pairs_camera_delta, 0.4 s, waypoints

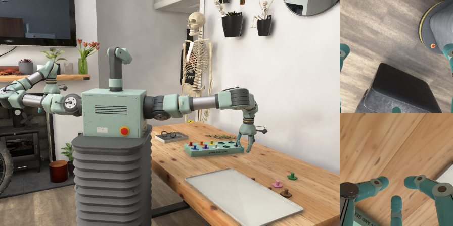R 429 201 1520, -2 98 21, -82 10 -56, 28, tips 0 -22 147, 19 11 146, -20 11 147. L -695 -25 1614, -2 98 21, 100 4 -8, 142, tips 0 82 147, 71 -41 147, -71 -41 147. Base. Camera 609, 2 -98 -21

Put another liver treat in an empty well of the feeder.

R: position x=-5 y=+50 z=-144 rotation rx=+0.0 ry=+6.9 rz=+1.4 grip=-1 thumb thumb_x=+0 thumb_y=+0 thumb_z=+0 index index_x=+0 index_y=+0 index_z=-1 middle middle_x=+0 middle_y=+0 middle_z=+0 | L: position x=+0 y=+0 z=+0
